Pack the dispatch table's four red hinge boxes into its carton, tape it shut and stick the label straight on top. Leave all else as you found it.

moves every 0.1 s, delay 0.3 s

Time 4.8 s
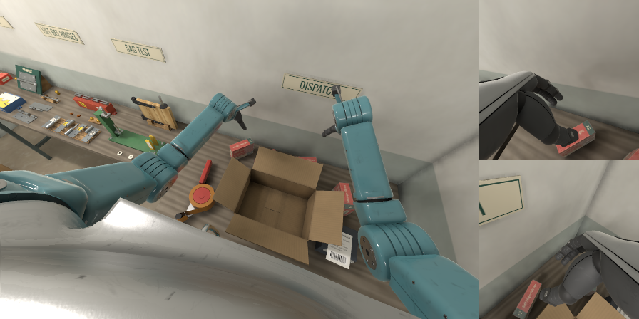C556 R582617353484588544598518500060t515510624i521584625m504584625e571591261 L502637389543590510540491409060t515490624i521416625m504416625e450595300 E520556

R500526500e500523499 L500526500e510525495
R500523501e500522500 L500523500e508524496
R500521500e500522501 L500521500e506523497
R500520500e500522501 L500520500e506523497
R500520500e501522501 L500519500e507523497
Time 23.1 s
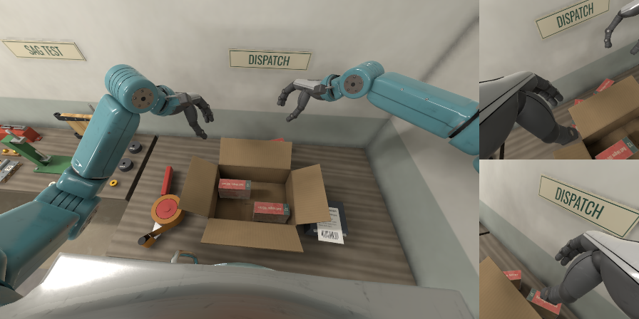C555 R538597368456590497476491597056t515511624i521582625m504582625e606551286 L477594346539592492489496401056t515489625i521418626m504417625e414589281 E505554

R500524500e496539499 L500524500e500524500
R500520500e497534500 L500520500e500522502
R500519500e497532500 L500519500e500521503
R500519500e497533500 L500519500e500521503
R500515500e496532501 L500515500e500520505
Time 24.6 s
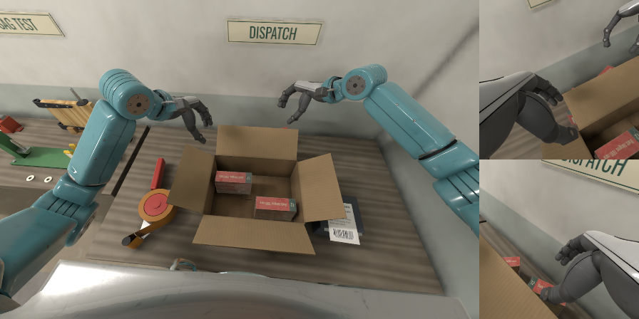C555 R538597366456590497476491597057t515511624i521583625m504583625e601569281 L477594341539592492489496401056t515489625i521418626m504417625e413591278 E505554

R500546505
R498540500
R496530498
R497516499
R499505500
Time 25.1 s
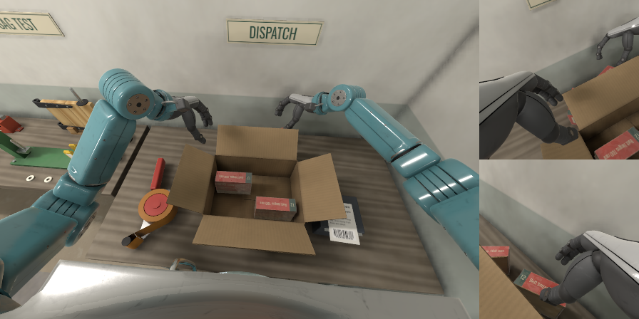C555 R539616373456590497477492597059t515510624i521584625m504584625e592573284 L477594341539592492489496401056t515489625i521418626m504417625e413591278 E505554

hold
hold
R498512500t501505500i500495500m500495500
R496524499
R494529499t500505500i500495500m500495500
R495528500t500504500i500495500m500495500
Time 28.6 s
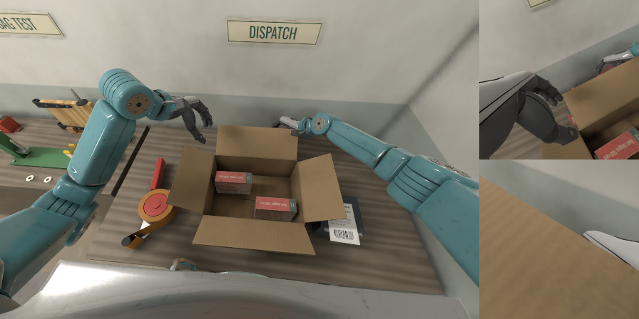C555 R535636373456590497477492597033t514522624i520570625m505571625e586573287 L477594341539592492489496401056t515489625i521418626m504417625e413591278 E505554

R493448502e513474506
R490446500500501501500e512473506
R487446496500503501500e512474504
R483448488500505500500e512475503
R479453480500507500500e512478500
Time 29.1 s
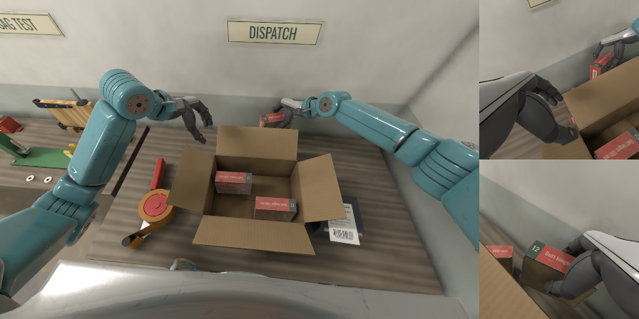C555 R533616375456590498477491597033t514522624i520570625m505571625e593563289 L477594341539592492489496401056t515489625i521418626m504417625e413591278 E505554

R476465469500508500500t506534487m500487495e512486497
R475478459500508500500e511495495
R475491452500507501500e509504494
R477499450500506501500e505510494
R478506450499506501500e500514495
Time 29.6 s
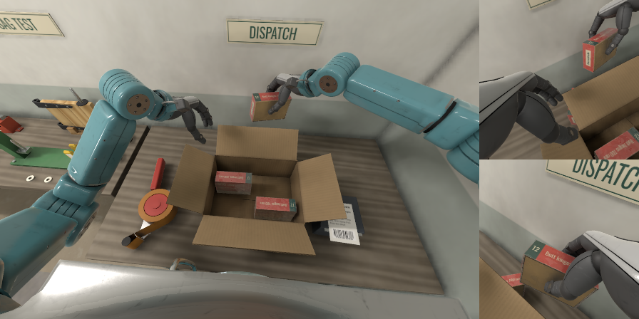C555 R523592367456590502487491599033t514522624i520570625m505571625e599552289 L477594341539592492489496401056t515489625i521418626m504417625e413591278 E505554

R479508451499506500500e496515497
R479510450499506500500e492517499
R479510450500505500500e487519501
R479510451500505500500e482520502
R479511451500506500500e477521503
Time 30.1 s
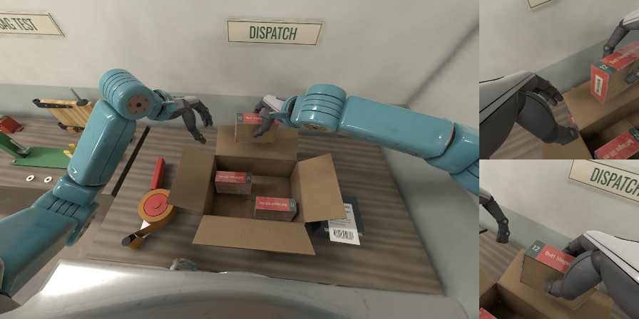C555 R511593341456590508500491600033t515522624i520570625m504571625e601558286 L477594341539592492489496401056t515489625i521418626m504417625e413591278 E505554

R479511453500505500500e473521502
R481513457499504500500e472522501
R485514467e478519498
R490515479e486514497
R496508490500500500500e494506498
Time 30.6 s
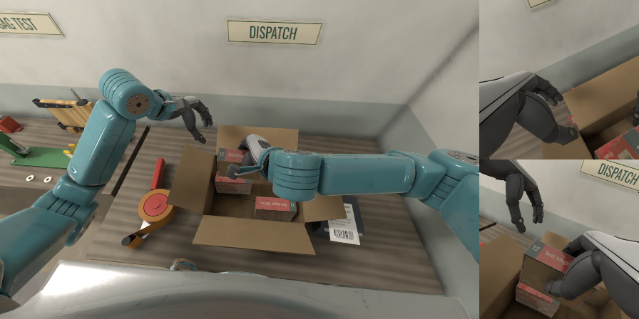C555 R500600315457590513510491599033t515522624i520570625m504571625e591570287 L477594341539592492489496401056t515489625i521418626m504417625e413591278 E505554

Re498501499
hold
hold
R499509500498499498500
R498521500497499496500e496505499
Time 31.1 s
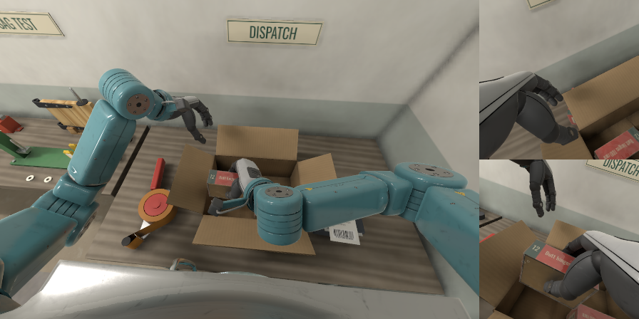C555 R495607305458590513513491599033t515522624i520570625m504571625e584576286 L477594341539592492489496401056t515489625i521418626m504417625e413591278 E505554

R499530499e498508496
R500531500499500499500e501510492
R501532499e501511490
R501531499e501510491
R501527499e500509492
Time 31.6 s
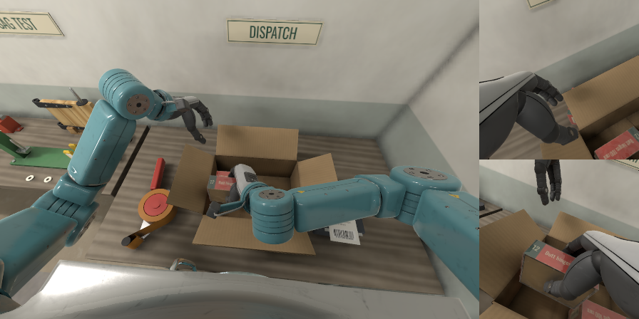C555 R495615305461591510511494599033t515522624i520570625m504571625e583579284 L477594341539592492489496401056t515489625i521418626m504417625e414591278 E505554

R501520500e500507494
R500513500e499504496
R500508499e499502497
R501505500e499501499
R501502501
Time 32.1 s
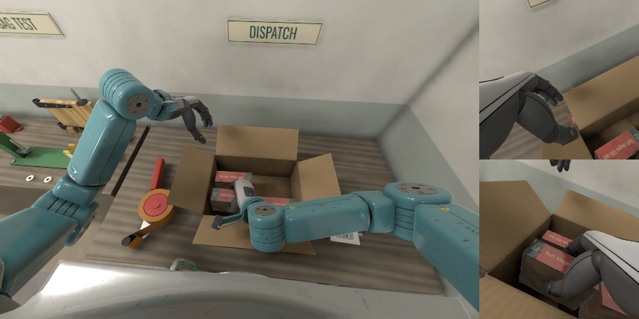C555 R495632305461591510512494599033t515522624i520570625m504571625e584584280 L477594341539592492489496401056t515489625i521418626m504417625e413591278 E505554

R501499501
Rt504535487i501477493
hold
hold
R500500501t502519495i499489497m500494498
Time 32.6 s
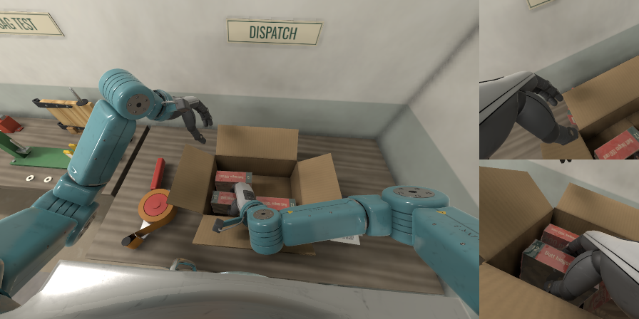C555 R495636305461591510511494599033t515522624i520570625m504570625e583585279 L477594341539592492489496401056t515489625i521418626m504417625e413591278 E505554

Rt500501500i499500500m499500500
Rt500499500i499501500m500501500
Rt500499500i499502500m500502500
Rt501499500i499502500m500503500
Rt501499500i500503500m500503500
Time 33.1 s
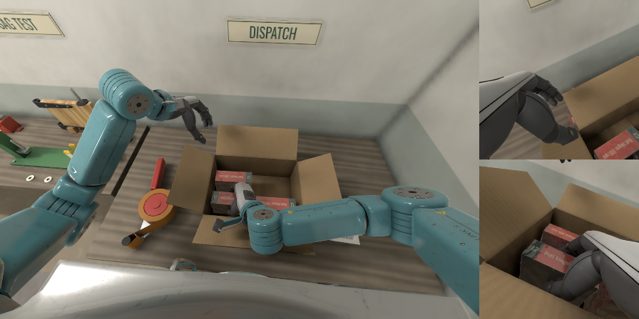C555 R495636305461591510512494599035t515521624i521570625m504571625e583586279 L477593341539592492489496401056t515489625i521418626m504417625e413591279 E505554

Rt501493500i500508500m500510500
Rt501491500i501510500m500514500
Rt500493500i501507500m500515499
Rt500498500m500511499
Rm500507499
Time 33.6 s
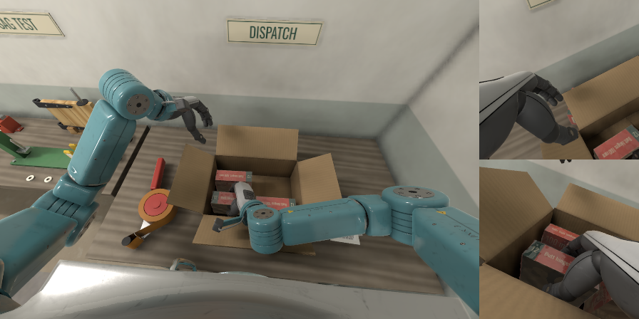C555 R495636305461591510512494599043t515517625i520575625m504574625e583586279 L477594341539592492489496401056t515489625i521418626m504417625e413591278 E505554

hold
Rm500501500
Rm500499500
Rm500498500
Rm500498500
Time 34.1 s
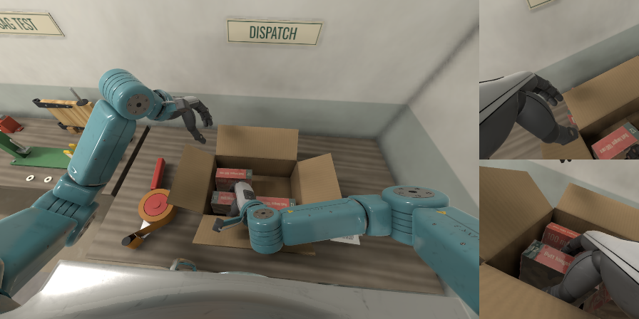C555 R495636305461591510512494599060t515511625i521582625m504589625e583586279 L477593341539592492489496401056t515489625i521418626m504417625e413591278 E505554

R502492500m500498501
R505478500m500498501
R511465502e511484509
R517458505m500499500e518477510
R526460510e526474506
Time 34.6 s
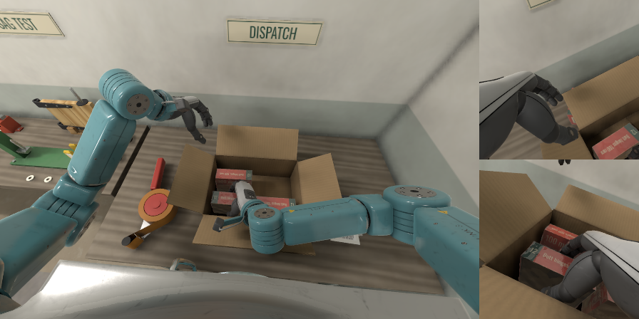C555 R495635305461591510512494599058t515511625i521582625m504586625e584585279 L477593341539592492489496401056t515489625i521418626m504417625e413591278 E505554

R534467515m500498500e535473500
R538476519499498496500e536470498
R538484522496495490500e530466500
R536488524493492488500e525464501
R536489525490490489500e524464499
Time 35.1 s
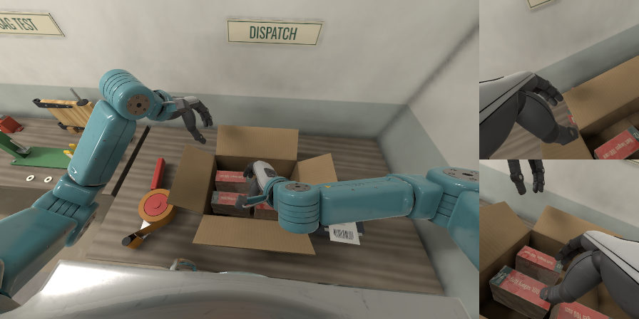C555 R509614310461592510511494599056t515511625i521582625m504583626e596574282 L477594341539592492489496401056t515489625i521418626m504417625e413591278 E505554

R536489525489488493500e524466494
R536488526489486498500
R536488525491485502500
R536488525493485505500
R536489525496485507500
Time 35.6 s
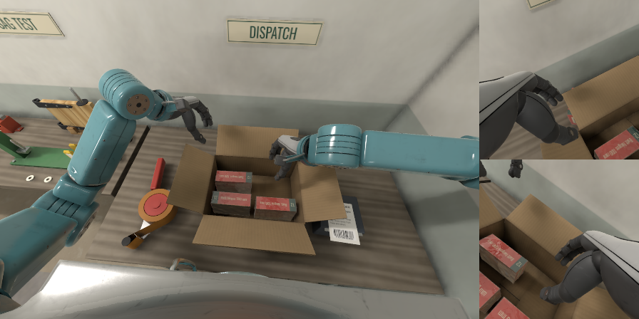C555 R527609321477597493496507600056t515511625i521582625m504582626e610555280 L477594341539592492489496401056t515489625i521418626m504417625e413591278 E505554

R536490525499485509500
R536491524501485510500
R536492523503485510500
R536493523505486509500
R536493523506488508500
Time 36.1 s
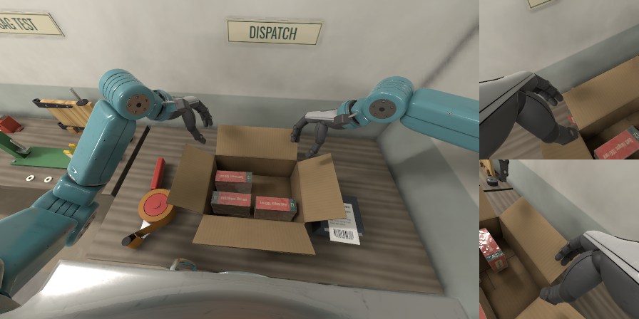C555 R548602336471592475465514593056t515511625i521582625m504582626e620547273 L477594341539592492489496401056t515489625i521418626m504417625e413591278 E505554

R533493522505491505500
R528494519503496502500
R519496513
R508498506
hold
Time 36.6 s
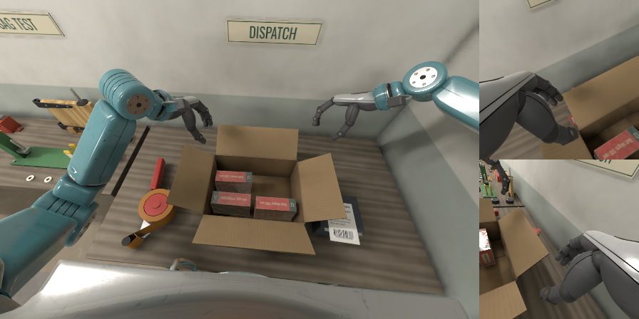C555 R565598347464590475446501584056t515511625i521582625m504582626e620550272 L477594341539592492489496401056t515489625i521418626m504417625e413591278 E505554

R500500500
hold
B501503503
B502514512
B503528525
B505541537
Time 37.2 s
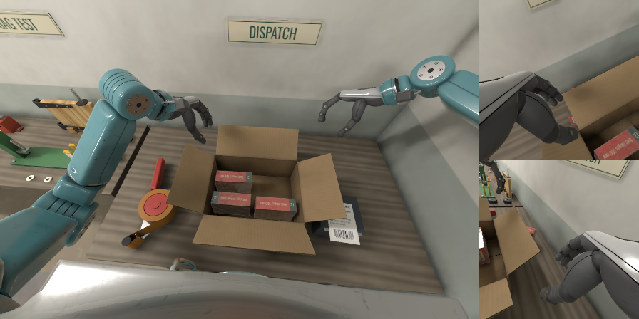C555 R570597351463590476446500584056t515511625i521582625m504582626e618550274 L477594341539592492489496401056t515489625i521418626m504417625e413591278 E505554

B506551545
B507556550
B506557551
B506553548
B505546541
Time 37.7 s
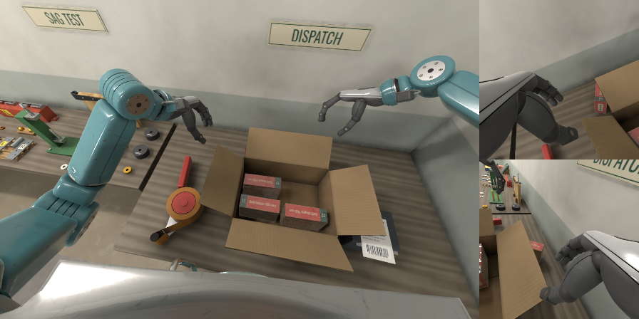C555 R570597351463590476446500584056t515511625i521582625m504582626e618550274 L477594341539592492489496401056t515489625i521418626m504417625e413591278 E505554

B504535531
B503521519
B501507507
hold
hold
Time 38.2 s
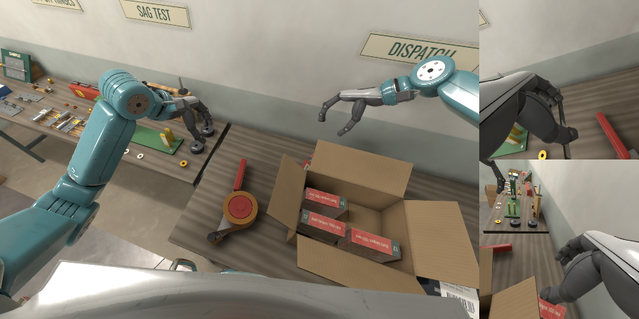C555 R570596350464590476446501584056t515511625i521582625m504582626e619550273 L477594341539592492489496401056t515489625i521418626m504417625e414591278 E505554

hold
hold
hold
hold
hold
